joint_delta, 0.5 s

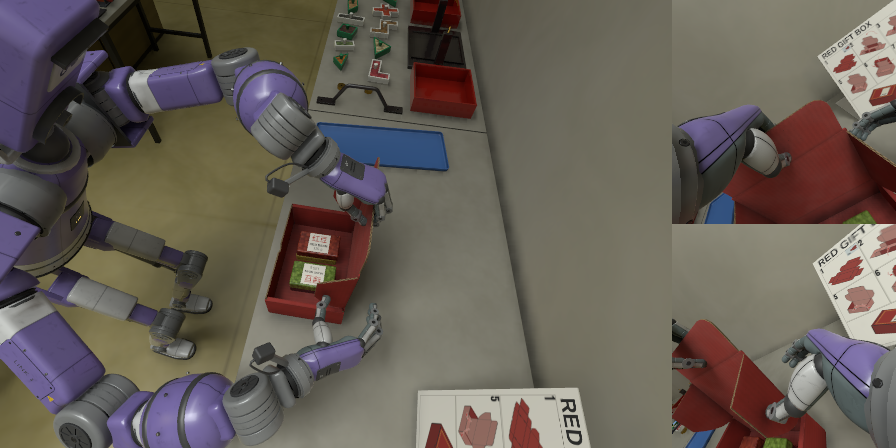R joints 80 34 -18 84 86 -55 40, 672 -138 946, 6 95 -32, 100 -6 0, 70, tips 14 6 124, 21 91 125, 4 91 126, -12 91 121. L joints 138 14 -77 75 56 -83 59, 678 -11 1039, 19 -1 -98, -98 1 -19, 0, tips 16 -45 121, 20 -57 124, 4 -57 124, -12 -58 122. Torso joints 280. Base. Camera 645 -351 1528, -3 55 -83, 99 14 6

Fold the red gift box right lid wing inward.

R527436446501392553584508t501493500i500499500m500500500r500500500 L493499496498500501502500t503480491i500515494m500507497r501505498 B500500500
